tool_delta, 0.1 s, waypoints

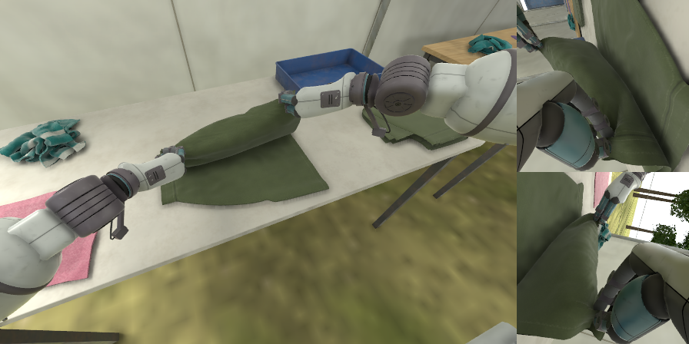R 96 324 510, -32 42 85, -94 0 -35, 0, tips 21 51 152, 29 69 154, 6 67 153. L -259 437 401, -33 43 84, -93 0 -36, 0, tips 21 -53 151, 31 -70 155, 7 -62 152. Base. Head -20 52. Camera 536, 0 78 62, 100 0 0

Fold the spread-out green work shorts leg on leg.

R541499479499504501500t503519492i500485494m500497498 L514500493500500500500t503481492i498517493m499501499 B500500500 E497500
